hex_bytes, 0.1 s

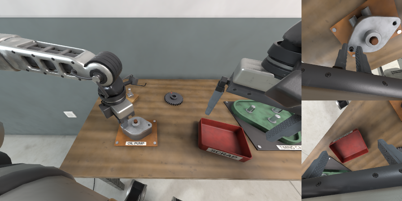R 194 193 135, 0 100 0, -83 -1 55, 110. L -101 320 217, 0 100 0, 69 0 -73, 19. Base. Head 19 44. Camera 1210, 0 70 72, 100 0 0

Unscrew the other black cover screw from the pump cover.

8008008008008008000008008008007FF801AC6D4A800800800800800
